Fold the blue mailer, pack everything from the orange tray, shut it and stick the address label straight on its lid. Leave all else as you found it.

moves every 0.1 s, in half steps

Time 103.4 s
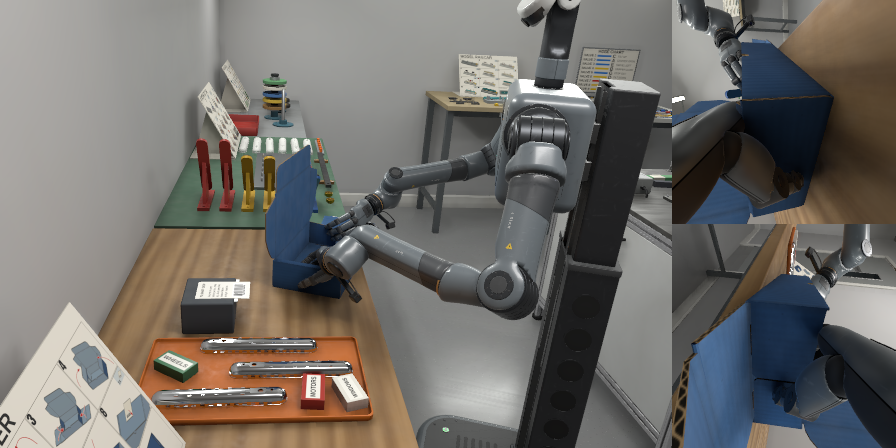C522 R508665636415553496492481402000t517541622i525560622m506556625r486559621e629612679 L488666567430565529466505406008t521473623i524449619m506447619r487451615e582622479

Li499507496m500502499r501509494
L500538496i499508495
Li499509495r501510493
Li499509494
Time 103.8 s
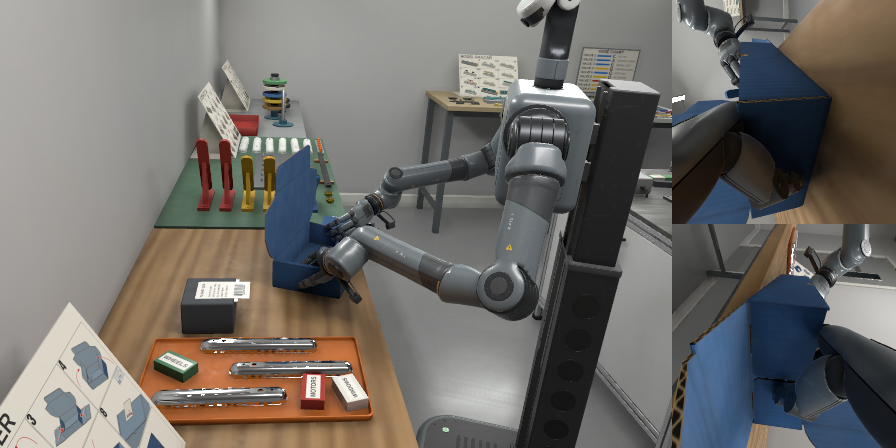C522 R508665636415553496492481402000t517541622i525560622m506556625r486559621e629612679 L488667567430565529466506406006t520473623i524452617m506449617r487452614e582622480

L500532496512498497500
L500524498507498483500
L500516500504496474500
L498506504498500474500
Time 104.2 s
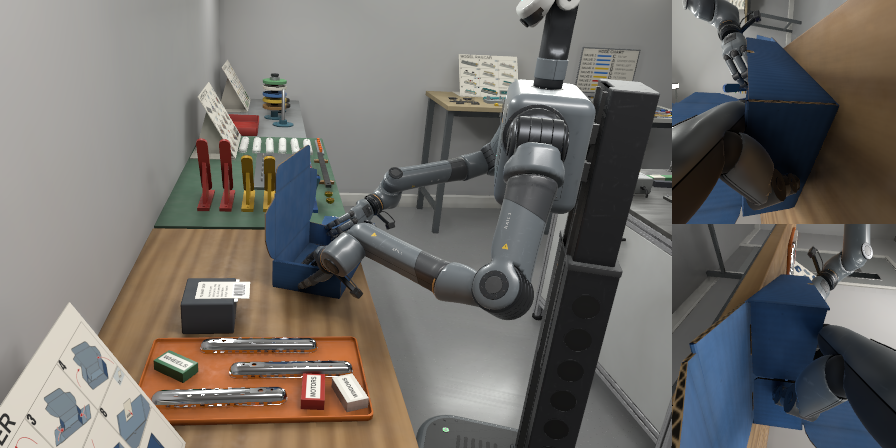C522 R508665635415553496492481402000t517541622i525560622m506556625r486559621e629612679 L489667567436573526470508405006t516473623i524452617m506449617r487451614e579622480

L498504502497498478500t504482495i499509494
L498504502499498488500i499509494
Lt505480495i499510494r501509495
Li499510494
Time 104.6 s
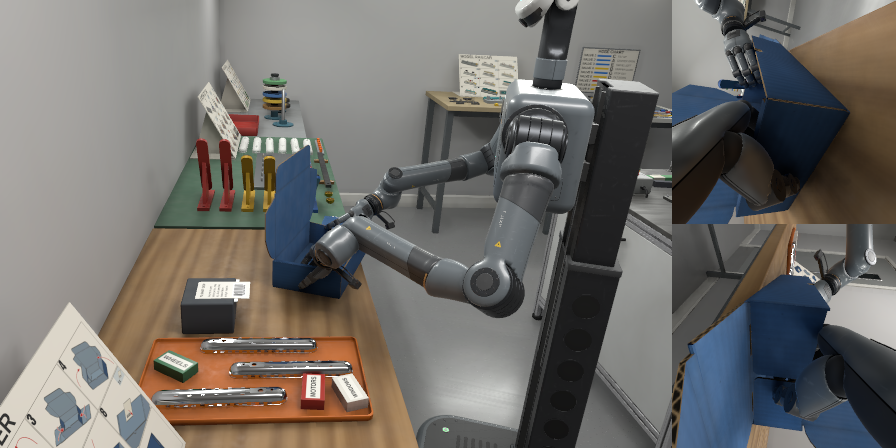C522 R508665635415553496492481402000t517542622i525560622m506556625r486559621e629612679 L489667567445580523472508404007t515475623i524454616m506449617r487453612e576621481

hold
Li499511492m500510492r501511491
Li499512492
Li499512491m500508493r501511491
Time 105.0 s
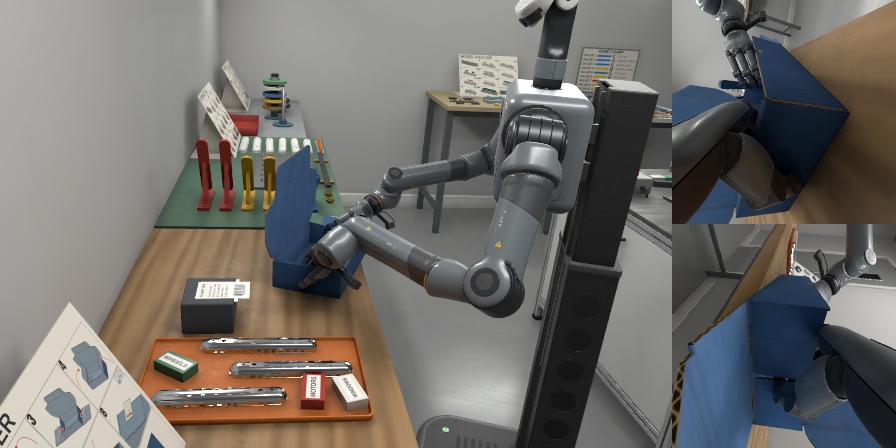C522 R508665635415553496492481402000t517542622i525560622m506556625r486559621e629612679 L489667567445580523472508404005t515476623i524455616m506453614r487453611e576621481

Li499512491m500511490r501511491
R500516500
Lr501511491
hold
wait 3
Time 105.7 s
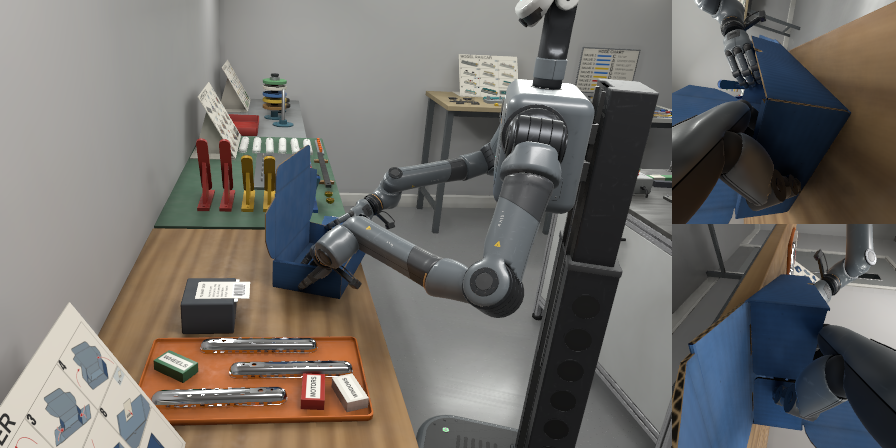C522 R508665635415553496492481402000t517542622i525560622m506556625r486559621e629612679 L489667567445580523472508404005t515476623i523456615m506454613r487454610e576621481

L498508500508502503500t503486497i500503498m500503498r500503498
L498510502513504509500
L498512500513504511500
L498514500511502513500
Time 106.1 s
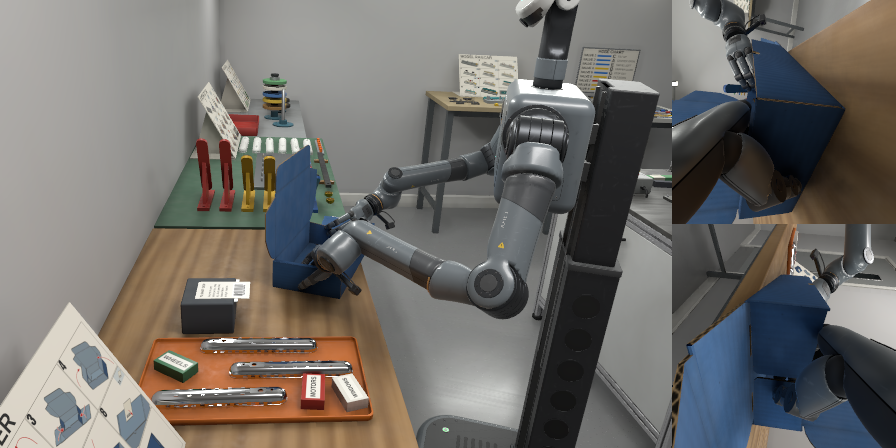C522 R508665635415553496493481402000t517542622i525560622m506556625r486559621e629612679 L489667567441576527470511405006t515477623i524455615m506454614r487453611e578621480

L498516502509502513500
L498518502507500514500t502490499i500503499
L498520502505500512500
R500516502 L496524502505502512500
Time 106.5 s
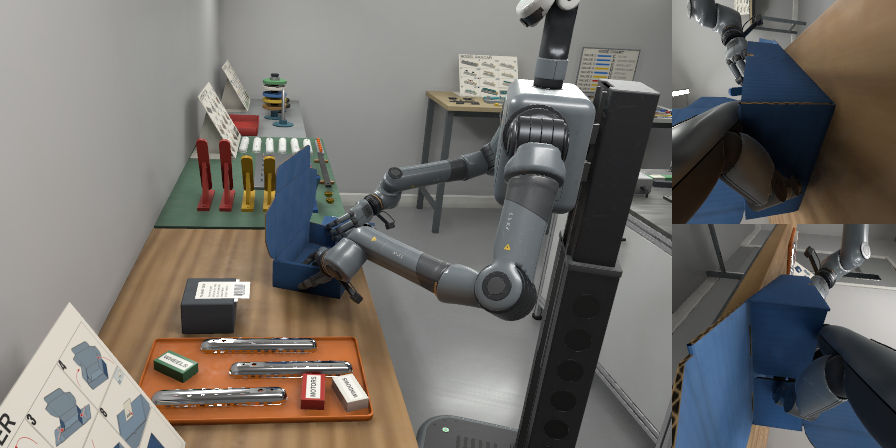C522 R508665635415553496493481402000t517542622i525560622m506556625r486559621e629612679 L489668567434568531468511406006t516477624i524455616m506454614r487453611e581622479

L498528502505502514500
L498530502505500516500
R498516498 L498534500r500503498
L498534500507502516500
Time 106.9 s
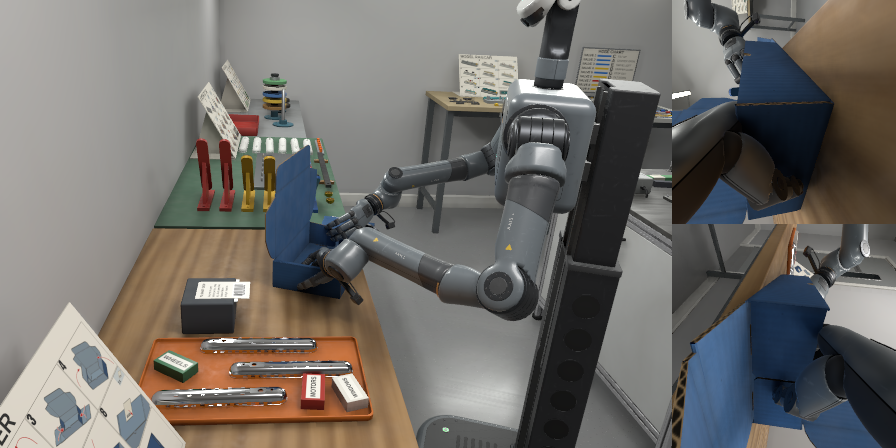C522 R508665636415553496492481402000t517542622i525560622m506556625r486559621e629612679 L489668567432566530468510406006t517478624i523455616m506454613r487453611e582622480

hold
hold
hold
hold
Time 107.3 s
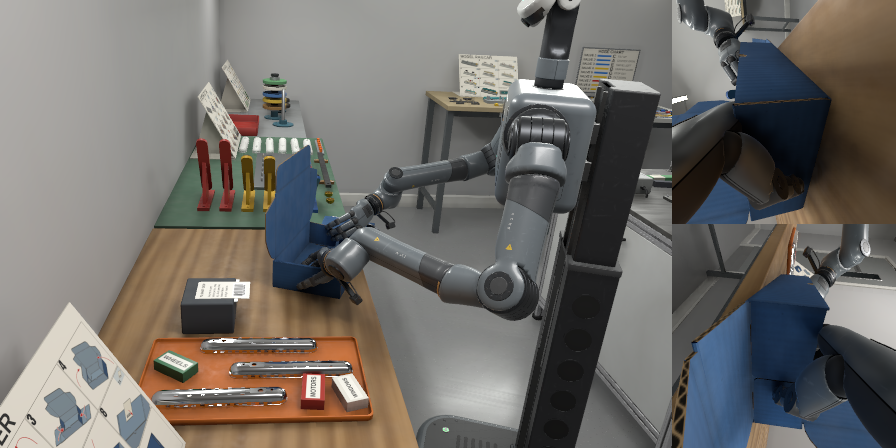C522 R508665636415553496492481402000t517542622i525560622m506556625r486559621e629612679 L489667567429564530466506406006t519477624i524455616m506454613r487454611e582622480

R495516490t501505498m500496498r500499500 L500532504502500502500
R495516486t499500500m500499500r500499500 L500528506490500499500
R493516482t500499500i500501500m500501500r500501500e499508492 L499522508484502501500
R495510486502500504500t500498500i500502500m500502500r500502500 L497514508482502503500
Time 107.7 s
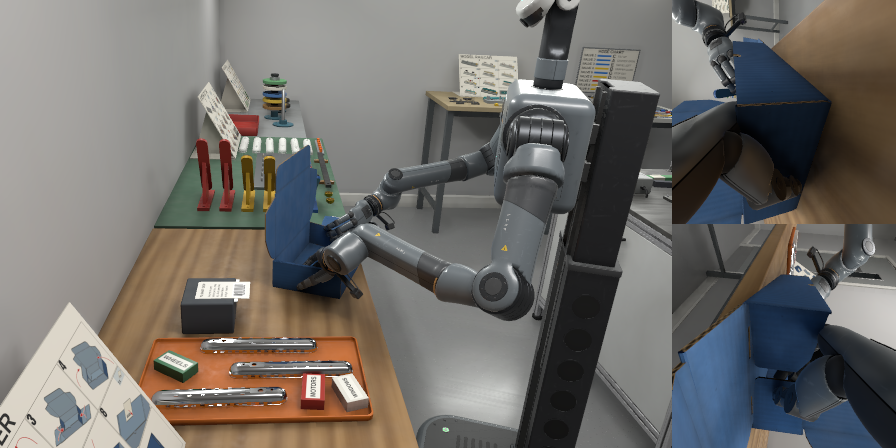C522 R507665633415553496492481402001t516541622i525560622m506557626r486559621e628612679 L489669567432570523467498406005t515477624i524455616m506455613r487455609e580623481

R496482498498502496500t501498500i500503500m500502499r500503500 L497512508488500503500
R497450510495502486500t500497500i500503500m500503500r500504500
R499430516491502481500t500490501i501507501m500509500r499507500
R505432516488502475500t500490501i501507502m500508500
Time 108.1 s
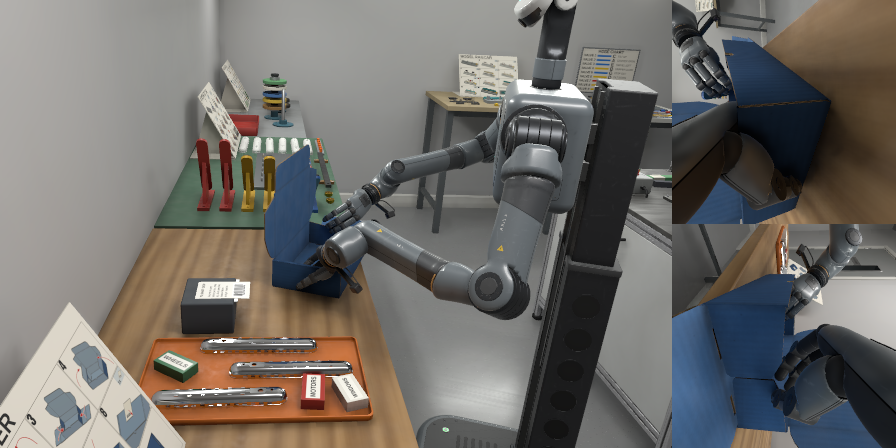C522 R507658635420559495490479403007t517538622i525564622m506560625r486563621e626603687 L489669568432571518467492406005t516477624i524455616m506455612r487456609e580624483

R509442515488502471500t500491501r500503500
R509452519488500469500i500501501e488444529 L498510500
R512466527486500467500i500498501e491458521
R513476537484498467500i500497500
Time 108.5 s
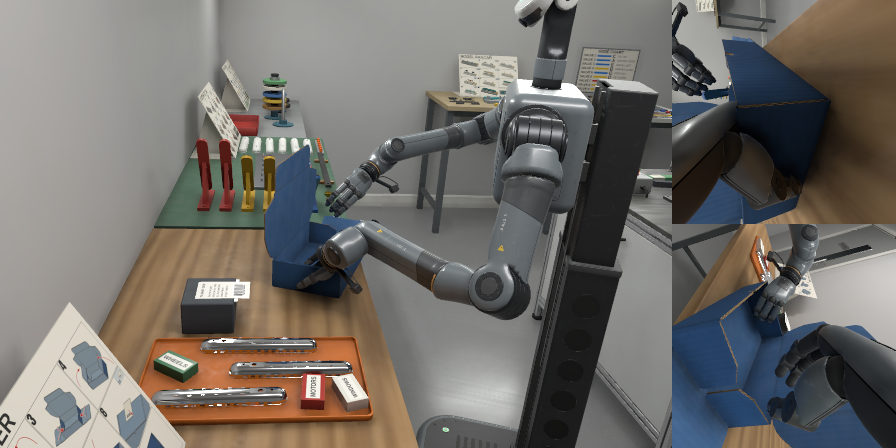C522 R510646639437577489482472406024t517528623i526569625m506567625r486567621e624591693 L489669568431570519467493406005t516477624i524455616m506455612r487456609e580624483

R515488547484498469500
R514496555482498469500
R516504559482498469500t500499500
R514504561482498469500
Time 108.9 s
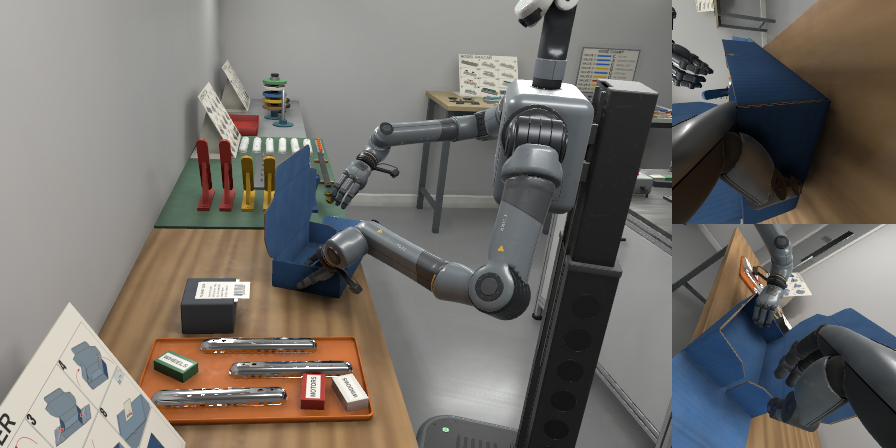C522 R515645650456587478476465410023t517527623i525567624m506567625r486567621e623590694 L489669568431570519467493406005t516477624i524455616m506455612r487456609e580624483

R514506563482498469500
R516506561482498469500e478496499
R516506561482498469500e472494500
R514506557484498471500
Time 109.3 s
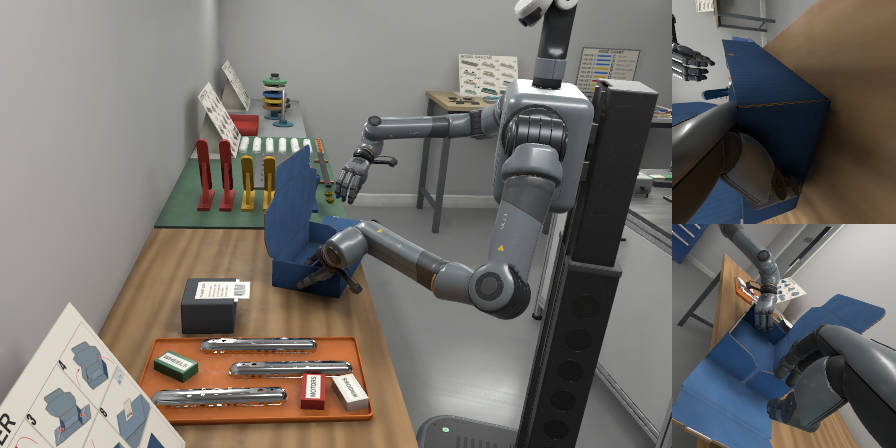C522 R520645663476591465468459415024t517526623i525567624m506567625r486567621e619589693 L489669568431570519467493406005t516477624i524455616m506455612r487456609e580624483

R508506536491498483500
hold
hold
hold
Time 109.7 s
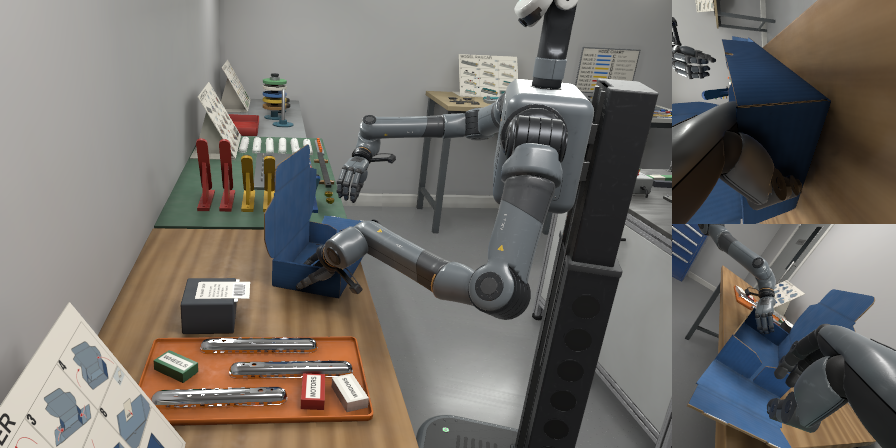C522 R521646667484590461466457416024t517526623i525567624m506567625r486567621e617590693 L489669568431570519467493406005t516477624i524455616m506455612r487456609e580624483

hold
R498502502
R496504502
hold
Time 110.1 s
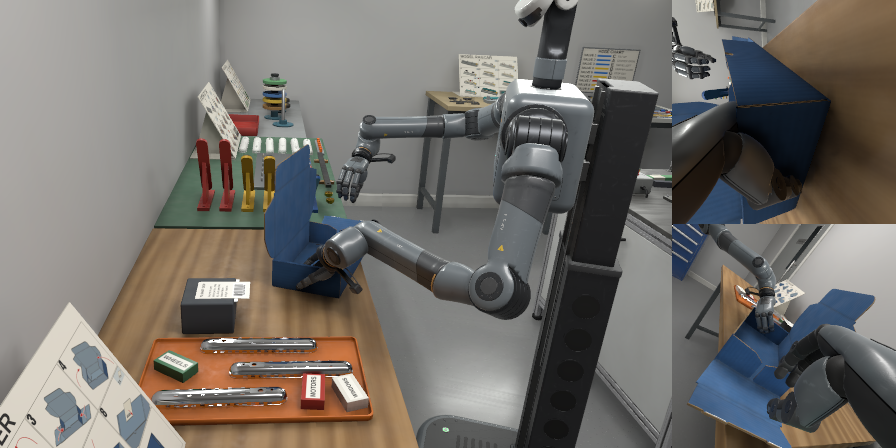C522 R521646667483591461466458416024t517526623i525567624m506567625r486567621e616590693 L489669568431570519467493406005t516477624i524455616m506455612r487456609e580624483

hold
hold
R498522504t500499500i500501500r500501500
R499542508
R499550508
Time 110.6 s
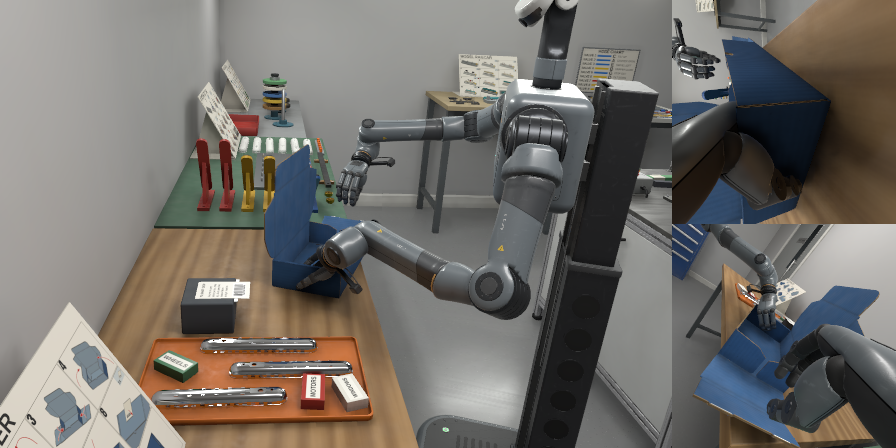C522 R521650668484591461466458416025t517526623i525568624m506568625r486568621e615592692 L489669568431570519467493406005t516477624i524455616m506455612r487456609e580624483

R498550506
R498552504
R498554502
R496550498
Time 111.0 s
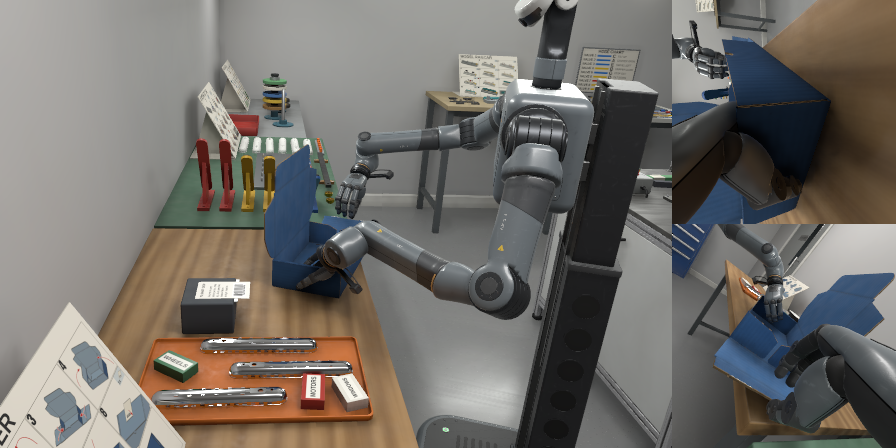C522 R521661669484590461466457416025t517525623i525568624m506568625r486568621e612597689 L489669568431570519467493406005t516477624i524455616m506455612r487456609e580624483

R496540496
R495524490504500498500e490500499
R493508482510498495500
R488492471518494493500
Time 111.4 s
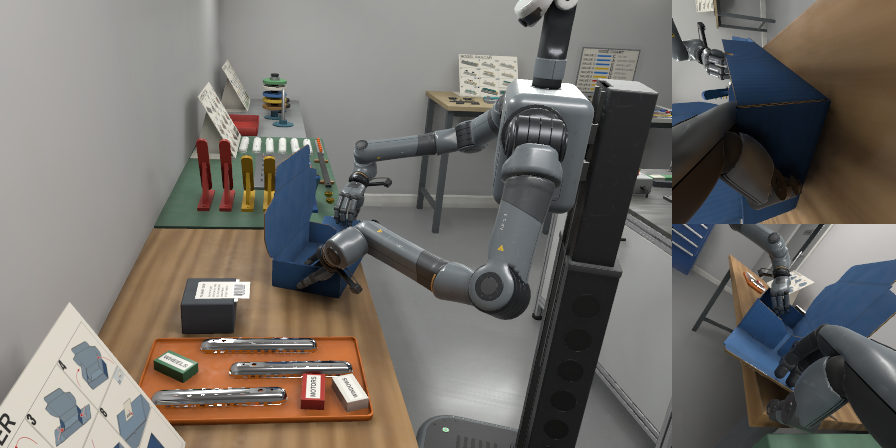C522 R520667667485592463466461415025t517525623i525568624m506568625r486568621e610598688 L489669568431570519467493406005t516477624i524455616m506455612r487456609e580624483

R487482463524490492500
R488480465527490490500
R488482467529490490500
R490490473528492492500
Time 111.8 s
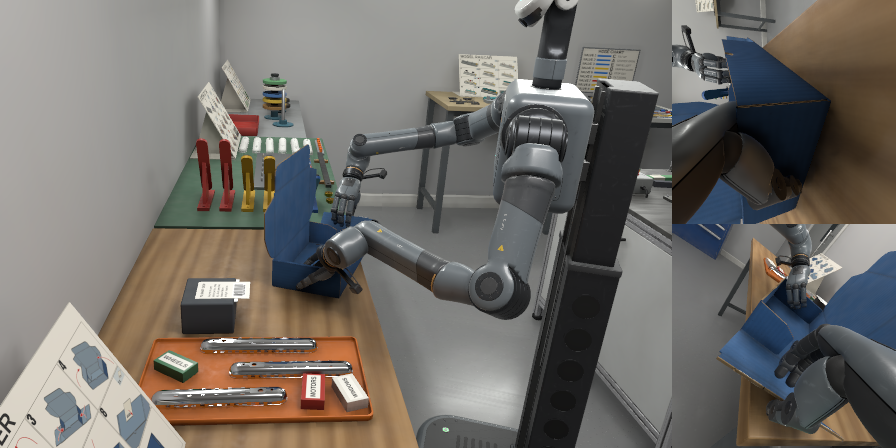C522 R518663660494598481471481406026t517524623i525568624m506568625r486568621e607593690 L489669568431570519467493406005t516477624i524455616m506455612r487456609e580624483

R493494480522496493500
R495498490512500495500
R498500496t501502501
hold
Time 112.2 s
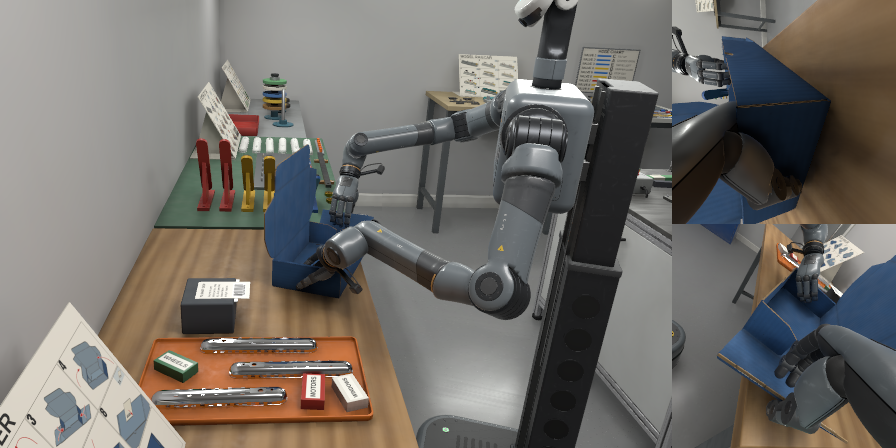C522 R518662658498600492471491405027t517524624i525568624m506568625r486568621e606591690 L489669568431570519467493406005t516477624i524455616m506455612r487456609e580624483

hold
hold
Rt500503499i500498500m500496499r500497500
Ri500496500m500494499r501494500
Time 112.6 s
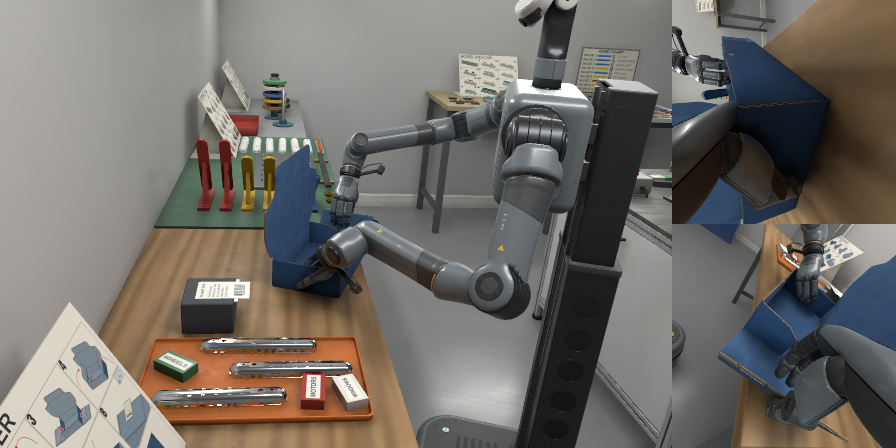C522 R518662658497600491471491405025t517525624i525568624m506567625r486568621e606591690 L489669568431570519467493406005t516477624i524455616m506455612r487456609e580624483

Rt500502499m500495500
Rt500501500i500496500m500496500r501494500
Rt500499500i500496500m500496500r501494500
Ri500496500m500495500r501494500
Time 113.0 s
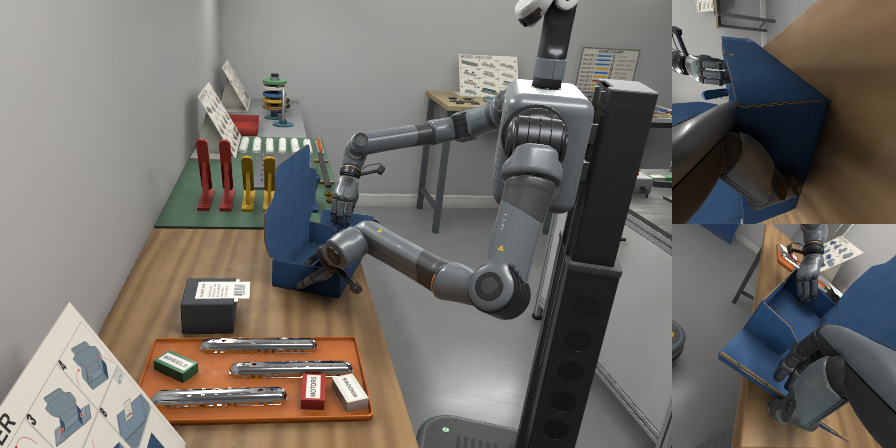C522 R518662658497600491472491405019t517526624i525562624m506560624r486560621e606591690 L489669568431570519467493406005t516477624i524455616m506455612r487456609e580624483

Ri500496500m500495500r501494500
Rt500501500i500496500m500495500r501494500
Ri500496500m500495500
Ri500495500m500496500
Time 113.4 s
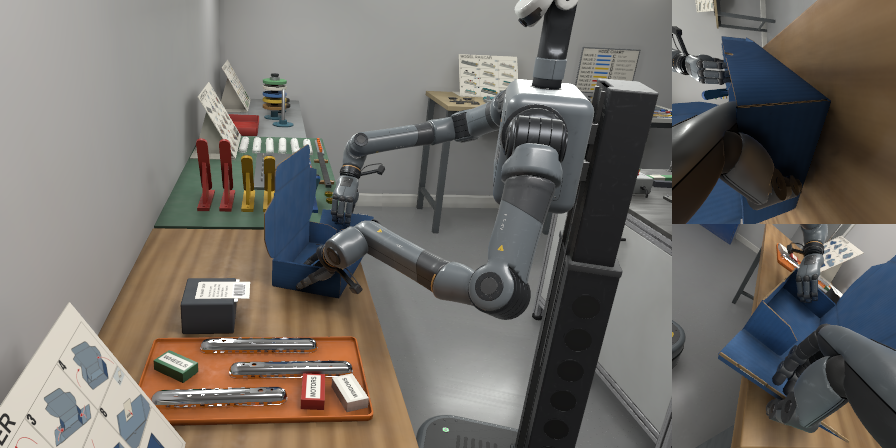C522 R518663658497600491472491405015t517525624i525558625m506555625r487553622e606591690 L489669568431570519467493406005t516477624i524455616m506455612r487456609e580624483

Ri500495500m500497500
Ri500495500
Rt500507499i500499499r500497499
Rt501512498i500498498m500498499
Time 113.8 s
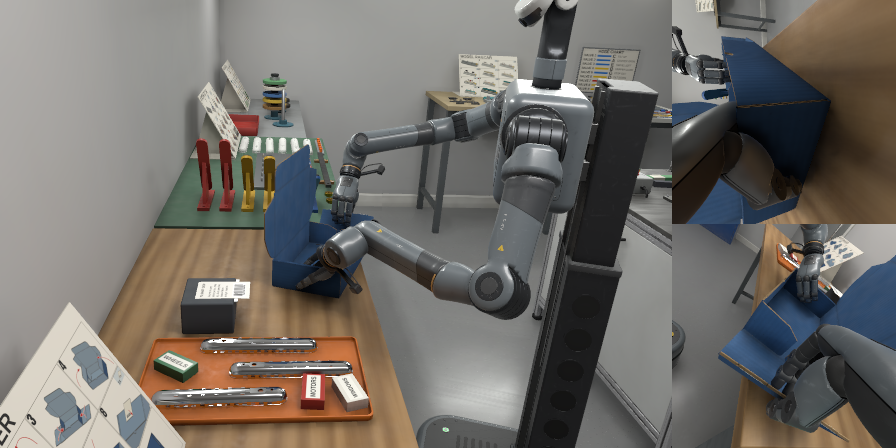C522 R518662658497600491472491405010t517525624i524553625m506551625r487552621e606591690 L489669568431570519467493406005t516477624i524455616m506455612r487456609e580624483

Rt501517496i500496497m500497498
Rt501514496i500495498r500499500
R498498498502500500500t501512496i500494498m500494497r500497499
R495488492504500500500t501511497
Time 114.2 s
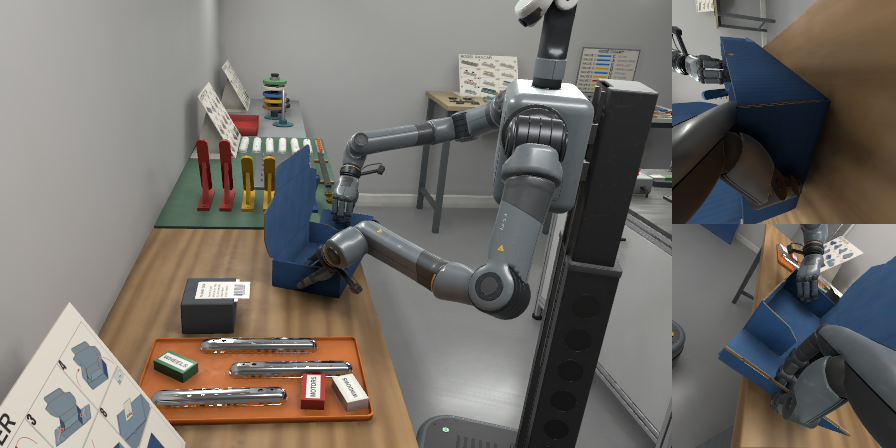C522 R518662658497600491472491405000t517534622i524551623m506551624r487550621e606591691 L489669568431570519467493406005t516477624i524455616m506455612r487456609e580624483

R493476484508500497500r500496498
R493464478512500495500
R490456473514500495500t502512497m500494498
R488454465516500495500r500498499
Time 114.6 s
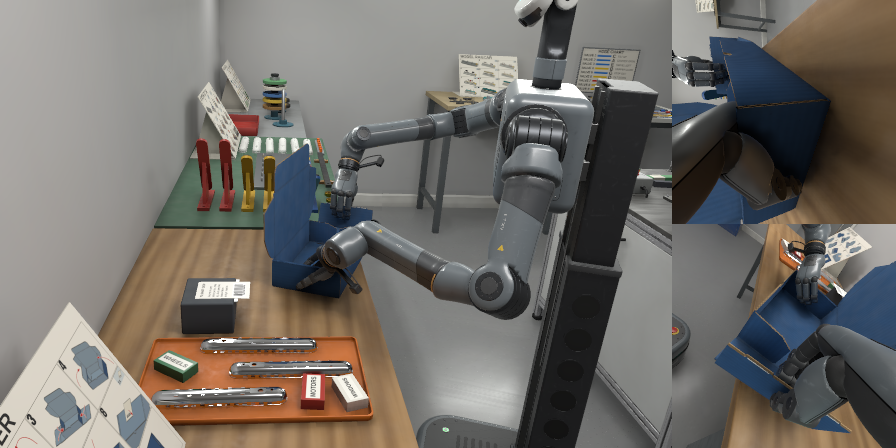C522 R516655654500600499472499404000t517534623i524549623m506549624r487549620e604587692 L489669568431570519467493406005t516477624i524455616m506455612r487456609e580624483

R487456457516500495500i500495499
R485462449516500495500
R482468441516500495500r500497499e461486491
R480476435516502497500
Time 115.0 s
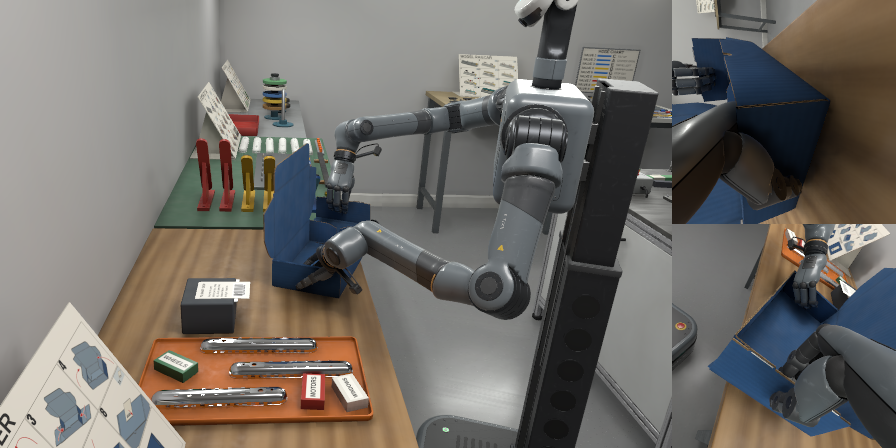C522 R513647643504599511472512405000t517534623i524549623m506549625r487549621e597584690 L489669568431570519466493406005t516477624i524455616m506455612r487456609e580624483

R479486433516502497500
R480496435514500495500r500496498
R482502441512500495500
R488502465508500499500
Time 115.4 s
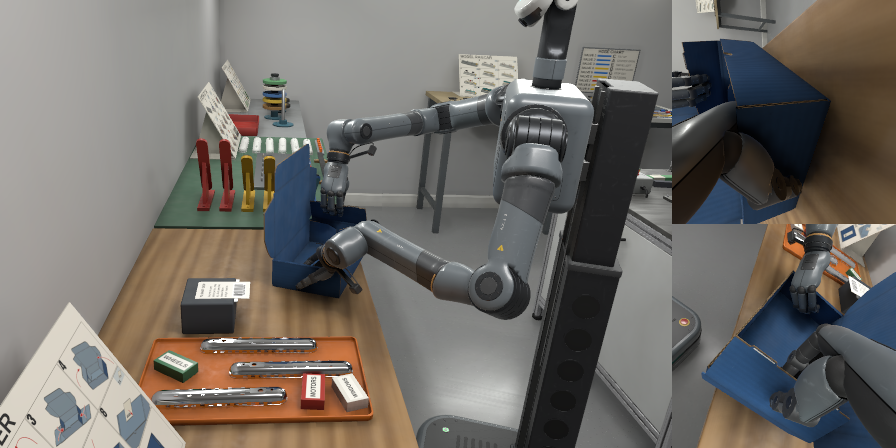C522 R510645630507597522473523407000t517534623i524549624m506549625r487550621e587585685 L489669568431570519466493406005t516477624i524455616m506455612r487456609e580624483

hold
R498500498
hold
Rt501509497i500496498m500496498r500496498
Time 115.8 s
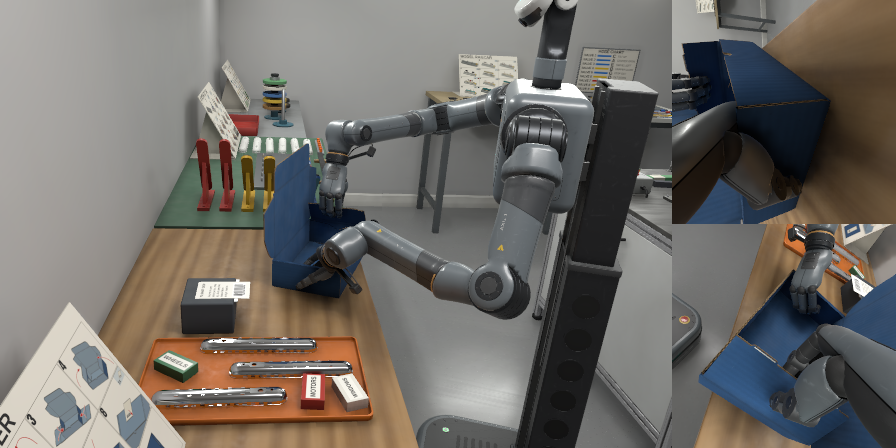C522 R509645629507597524473525407000t517534623i524549624m506549625r487550621e586585684 L489669568431570519466493406005t516477624i524455616m506455612r487456609e580624483

Rt500503499i500499499m500499499r500499499
Rt500499500i500501500m500501500r500501500
Rt500499500i500501500m500502500r500502500
Rt500499500i500502500m500502500r500502500
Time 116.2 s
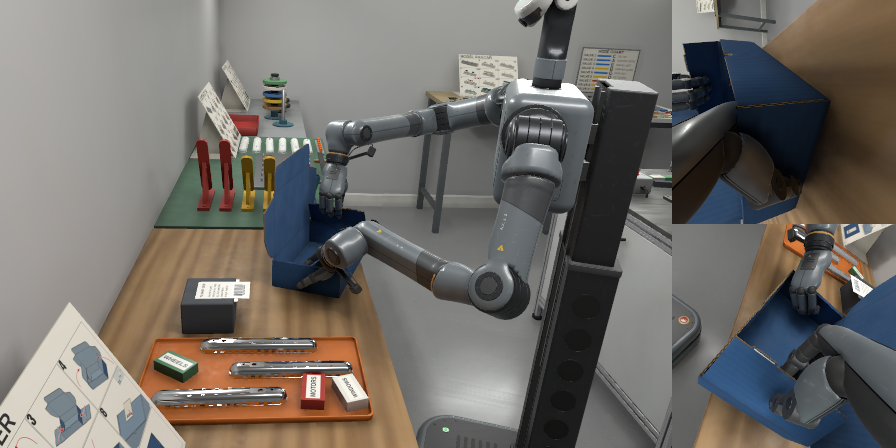C522 R509645629507597524473524407002t516531623i524550624m506550625r487551621e586585684 L489669568431570519466493406005t516477624i524455616m506455612r487456609e580624483

Rt500499500i500503500m500503500r500503500
Rt500495500i501508501m500507500r499507500
Rt501488500i501515501m500516500r499516500
Rt501482500i502519501m500518500r498520500
